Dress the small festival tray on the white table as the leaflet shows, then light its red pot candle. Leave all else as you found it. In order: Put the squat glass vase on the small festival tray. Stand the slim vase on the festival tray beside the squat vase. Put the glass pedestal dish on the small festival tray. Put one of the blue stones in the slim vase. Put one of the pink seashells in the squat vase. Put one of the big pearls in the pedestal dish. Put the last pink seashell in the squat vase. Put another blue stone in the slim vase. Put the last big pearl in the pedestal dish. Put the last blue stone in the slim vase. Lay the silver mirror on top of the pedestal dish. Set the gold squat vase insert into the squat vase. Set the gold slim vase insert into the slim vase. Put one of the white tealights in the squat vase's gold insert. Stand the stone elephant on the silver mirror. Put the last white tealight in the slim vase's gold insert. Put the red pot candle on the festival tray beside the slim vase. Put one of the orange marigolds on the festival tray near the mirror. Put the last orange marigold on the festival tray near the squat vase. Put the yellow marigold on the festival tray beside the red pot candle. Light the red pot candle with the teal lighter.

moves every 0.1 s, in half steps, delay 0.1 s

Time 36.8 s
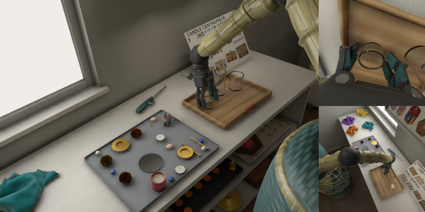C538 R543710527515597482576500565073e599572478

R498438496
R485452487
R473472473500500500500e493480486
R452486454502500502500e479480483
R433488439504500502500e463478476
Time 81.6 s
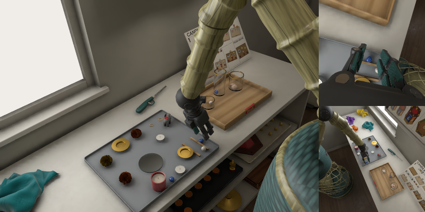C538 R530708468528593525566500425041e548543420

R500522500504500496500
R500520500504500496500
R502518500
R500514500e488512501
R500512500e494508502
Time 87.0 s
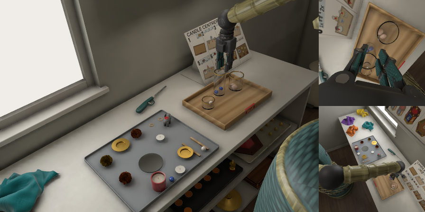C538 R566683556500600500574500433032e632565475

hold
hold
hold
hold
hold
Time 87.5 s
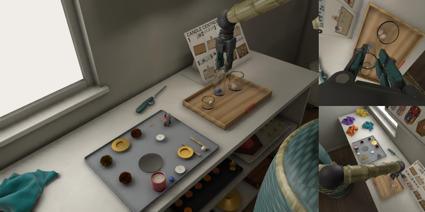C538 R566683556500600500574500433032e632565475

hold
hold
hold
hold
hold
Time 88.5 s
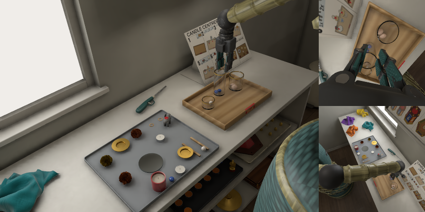C538 R565681554499600500574500433032e633563474

R468488411494504504500e515472475
R464500397492504506500
R462508396492502508497
R462514396490502508500e507482484
R462518396490504506500e503486488
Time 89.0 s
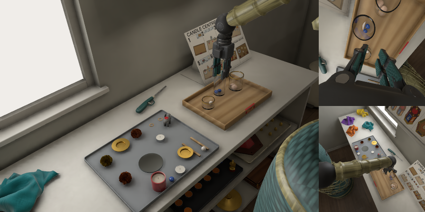C538 R555681527493600493572501431029e635556467

R462520398490504506500e500488490
R462522398492502508500e498490492
R462524398492504508500e494492494
R462526396490504508500e490494496
R462528398490502508500e486498499
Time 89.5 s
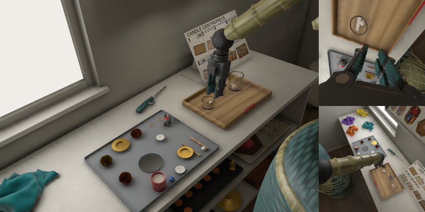C538 R544687499486598487570500428029e633552464

R462530400492502508500e480498501
R464532399492504508500e476500503
R464532397490504508500e470502505
R464534399490504508500e464504506
R464534401492504508500e458506508
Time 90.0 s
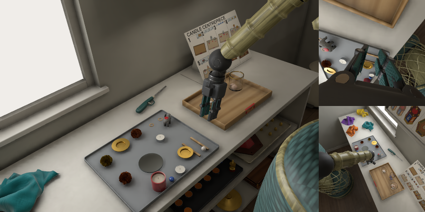C538 R535695474479596481568500427029e624551464

R466536407492502508500e454510510
R468536417492502506500e454514510
R477532441494502504500e464516512
R487524469
R495512486498500504500
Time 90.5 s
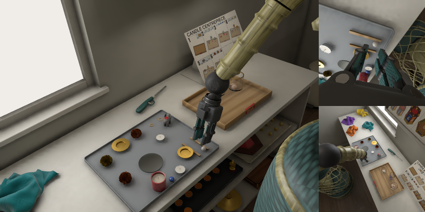C538 R527704453474594477566500425029e612553466

hold
hold
R498500500
hold
hold
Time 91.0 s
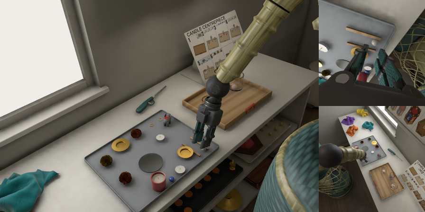C538 R527705452473593476566500425029e613554467

R500512498
R500524498
R498528498
R498526498
R500520498
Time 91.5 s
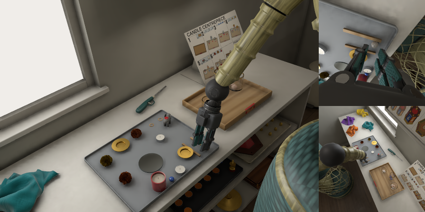C538 R526710452473593476566500425029e609557469

R500516498
R500512500
R500510500
hold
R500502498
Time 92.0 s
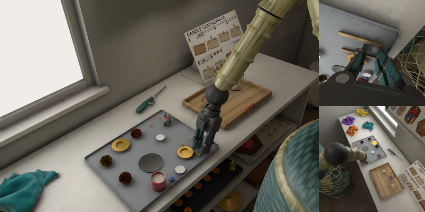C538 R526714452473593476566500425029e606559470

R500500498500500500484
hold
R500500500
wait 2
R500500500500500500494
hold
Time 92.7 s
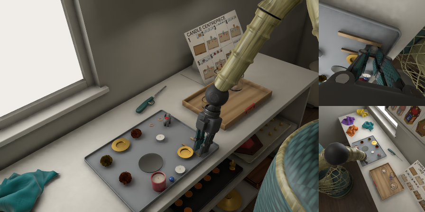C538 R526714452473593476566500425018e606559470

hold
R502484506502498498500
R505466518502494498500
R512456548506486496500e548488496
R521456579510476492500e552496500
R524462599512470489500e546502504
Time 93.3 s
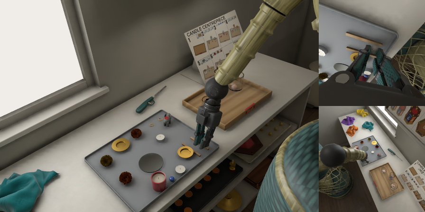C538 R529707459477595477572501431018e616556469

R524470605512468489500e534506505
R525476607514466489500e520506505
R527480607516466489500e516510507
R527484609518466491500e512512509
R527488611518466493500
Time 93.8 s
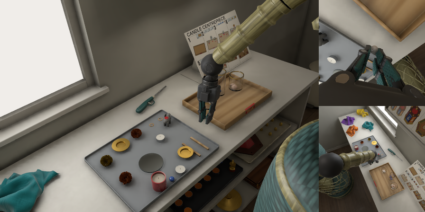C538 R536700488492598484590500456018e624560472

R527494611518466493500
R527502609518466493500e503522516
R524514603516468495500
R522526591514472497500
R515532559510482500500
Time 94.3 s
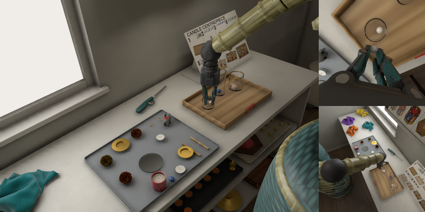C538 R544701517499600496599500486018e625567477

R505528528508490500500
R500516508
hold
hold
hold
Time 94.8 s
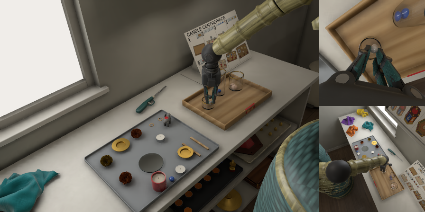C538 R545706523500600500600500492018e624568478

R500500498500500500515
R500500498500500500513
hold
hold
hold
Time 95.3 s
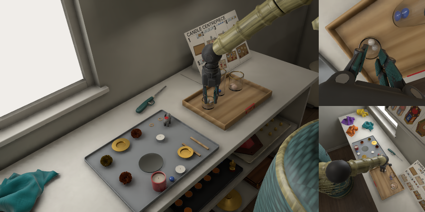C538 R545706523500600500600500492031e624569478

hold
hold
hold
hold
hold
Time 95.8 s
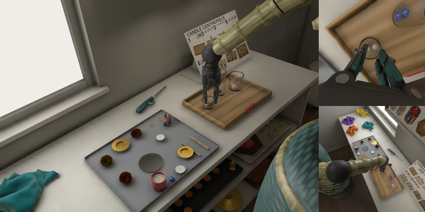C538 R545706523500600500600500492031e624569478

hold
hold
hold
hold
R491488486500498500500
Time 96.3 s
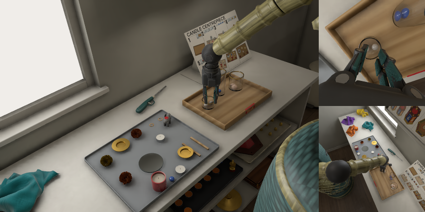C538 R545706523500600500600500492031e624569478

R483478471500494500500e502486490
R470474443500488500500e491478486
R456478418500484500500e477472481
R448484406500482500500e463470478
R446488402500480500540e459472478
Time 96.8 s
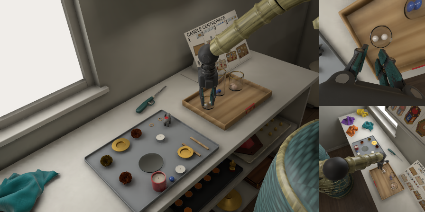C538 R537701509500600500600500502031e619562473

R448490402500480500540e455474480
R450492402498480500538e453478480
R448494402498480500500e451482480
R446496402498480500500e447484480
R446498402498480500500e443486478
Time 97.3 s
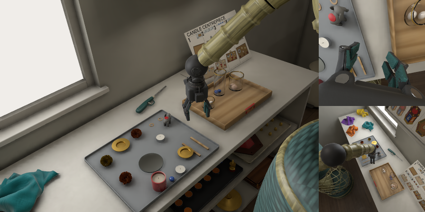C538 R522698482500600501598500521074e605555467

R448498402498480500500e441488476
R448498404500480500500e441488476
R446498404500480500500e439490475
R446500402498480500500e437494473
R448500402498480500500e437496471
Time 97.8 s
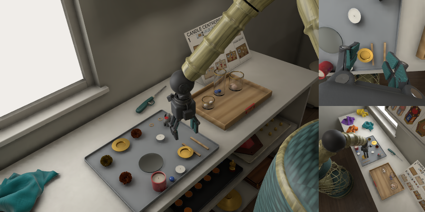C538 R508698456500600501592499539074e587552459

R448500404498480502500e437496471
R446502404498480502500e435500469
R446504402498480500500e433502467
R448504404500480500500e432506465
R450504410500480500500
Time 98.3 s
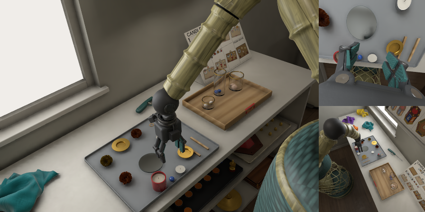C538 R493699429500600500583499556074e567551449

R454506418498482500500
R467508441498488502500
R480508465498494502500e476508489
R491504484e490508500
R498500498500498500500e500504504
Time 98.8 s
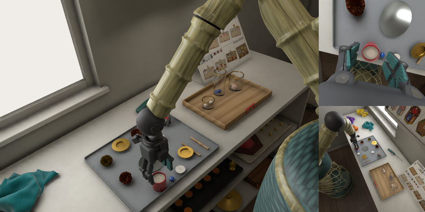C538 R483700412500600500575500566074e557553442

Re502500504
hold
hold
hold
hold
R500500500
